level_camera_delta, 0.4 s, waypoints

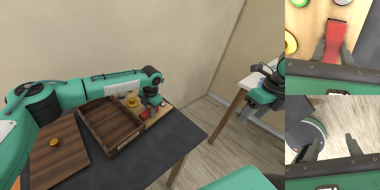R 382 352 296, -1 100 1, 97 1 23, 60. L 34 485 443, 0 100 0, 67 0 -74, 35. Base. Head -20 40. Camera 525, 0 65 76, 100 0 0

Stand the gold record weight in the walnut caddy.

R500500500 L500501500500501499515 E500500
